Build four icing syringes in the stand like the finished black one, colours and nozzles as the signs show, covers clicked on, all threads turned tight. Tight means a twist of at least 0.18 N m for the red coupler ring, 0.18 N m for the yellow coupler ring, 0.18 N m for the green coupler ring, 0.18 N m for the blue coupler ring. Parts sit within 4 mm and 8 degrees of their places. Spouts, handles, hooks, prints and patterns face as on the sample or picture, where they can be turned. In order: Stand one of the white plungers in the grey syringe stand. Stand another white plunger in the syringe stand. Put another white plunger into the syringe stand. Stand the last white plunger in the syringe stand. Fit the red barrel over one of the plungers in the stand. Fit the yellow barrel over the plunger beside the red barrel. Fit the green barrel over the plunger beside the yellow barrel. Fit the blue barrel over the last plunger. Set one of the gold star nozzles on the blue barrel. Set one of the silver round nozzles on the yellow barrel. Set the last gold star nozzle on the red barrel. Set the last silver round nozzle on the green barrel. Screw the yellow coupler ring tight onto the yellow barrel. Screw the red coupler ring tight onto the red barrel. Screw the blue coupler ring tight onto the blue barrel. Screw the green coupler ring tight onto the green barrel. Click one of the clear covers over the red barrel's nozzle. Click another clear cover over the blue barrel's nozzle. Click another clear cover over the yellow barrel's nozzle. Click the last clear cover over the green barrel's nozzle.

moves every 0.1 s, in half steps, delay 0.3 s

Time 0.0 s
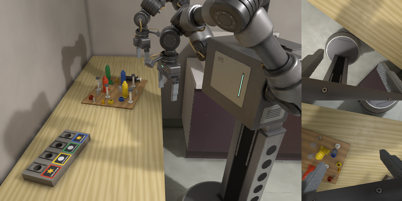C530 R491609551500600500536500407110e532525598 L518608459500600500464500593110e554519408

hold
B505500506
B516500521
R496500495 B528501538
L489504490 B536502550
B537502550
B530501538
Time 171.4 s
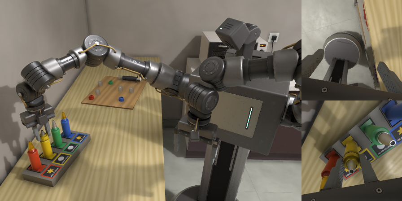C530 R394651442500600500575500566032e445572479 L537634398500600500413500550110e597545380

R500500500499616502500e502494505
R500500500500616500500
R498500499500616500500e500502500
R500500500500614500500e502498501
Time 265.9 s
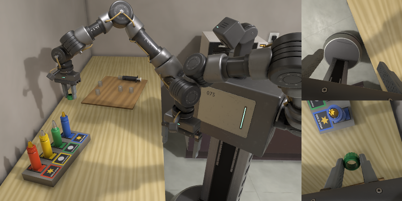C530 R406636497500600501403500522032e469545515 L527634407500600500421500562110e583545380

R481512401499434502500e469534437
R485516416498444499500e475532444
R488514435498458499500e482526452
R491510457500472500500e490518468
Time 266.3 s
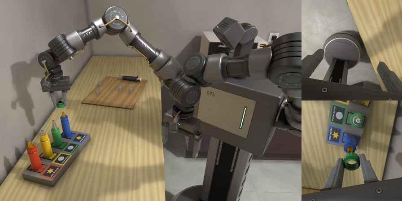C530 R402635475500600501404500473032e463549502 L527634407500600500421500562110e583545380

R495506475499484502500e493512483
hold
hold
hold
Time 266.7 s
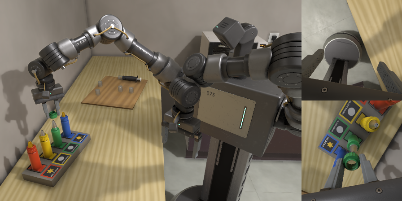C530 R399638461500600501418501443032e459555492 L527634407500600500421500562110e583545380

hold
hold
R501528498
R500556500
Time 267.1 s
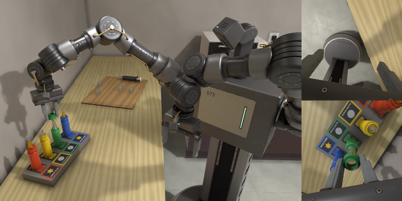C530 R399638459500600500419500441032e458555491 L527634407500600500421500562110e583545380

R500558500
R500542500
R501524498
R502514501
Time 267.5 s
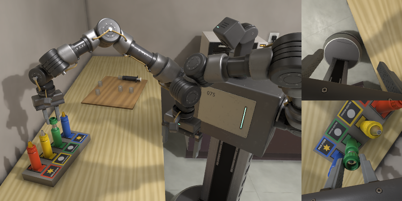C530 R399645459500600500419500441032e457558492 L527634407500600500421500562110e583545380

hold
hold
hold
R500500500500544500500
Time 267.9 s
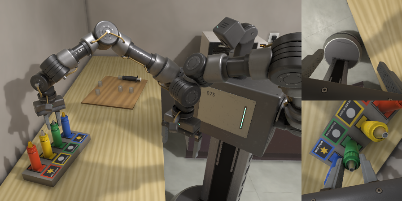C530 R399650459500600500419500441032e454560493 L527634407500600500421500562110e583545380

R500500500500590500500
R501500498500614500500
R500500500500614500500e484524514
R500500500500614500500
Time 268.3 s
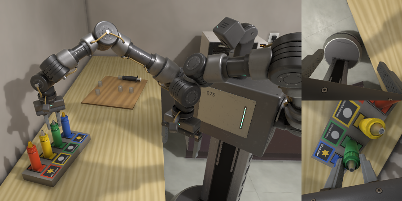C530 R399650459500600500409500459032e454561493 L527634407500600500421500562110e583545380

R500500500500614500500
R501500498499614502500
R501500498499614502500
R500500500500616500500
